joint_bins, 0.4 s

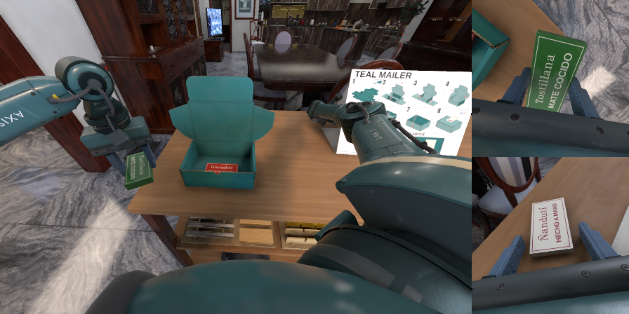R joints 82 59 -120 30 -129 50 94, 452 -842 835, 2 -88 -47, -100 -3 2, 82. L joints 93 15 -79 85 -88 101 -115, 472 17 937, 1 -1 -100, 10 100 0, 55. Torso joints 290. Base. Head -32 42. Camera 100 -44 1224, 63 -39 -67, -53 -85 0

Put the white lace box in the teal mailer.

129 129 128 130 127 128 130 106 128 128 128 128 128 128 128 106 128 128 128 128 128 128
